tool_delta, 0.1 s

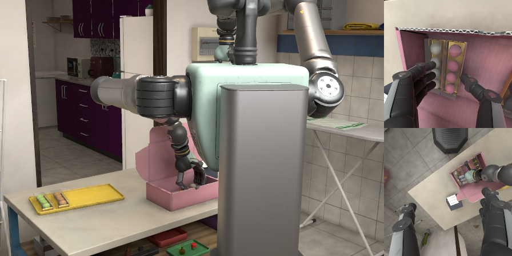R 131 181 1686, 0 100 0, -98 0 -18, 126, tips 0 -75 145, 23 74 147, 0 74 147, -23 74 147. L 10 588 1673, 26 94 21, -73 33 -60, 49, tips 0 34 145, 23 -32 147, 0 -32 147, -23 -32 147. Base. Camera 1484, 0 21 98, 100 -1 0

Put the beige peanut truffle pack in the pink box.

R500500500500500500500 L500495477494500500501t500500500i500500500r500500500 B500500500
